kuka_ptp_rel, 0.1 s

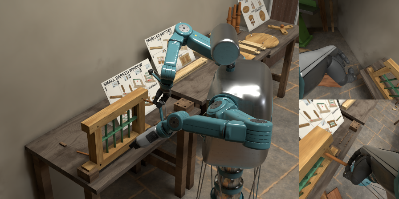R joints 117 16 -109 117 95 -83 -142, 409 -59 280, 44 34 -83, -33 -80 -50, 0, tips 18 36 106, 19 55 108, 6 44 66. L joints 64 130 -54 141 -89 38 -74, 358 405 411, 51 -58 -63, -53 -79 30, 9, tips 18 -30 106, 18 -64 108, 6 -44 74. Torso joints 332. Base. Camera -39 1636 1387, 23 -82 -52, -96 -27 0

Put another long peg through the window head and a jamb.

R: PTP_REL {A1 -0.11, A2 0.07, A3 -0.08, A4 -0.04, A5 -0.15, A6 0.04, A7 -0.08}
R: GRIP(0.1)
L: GRIP(8.9)
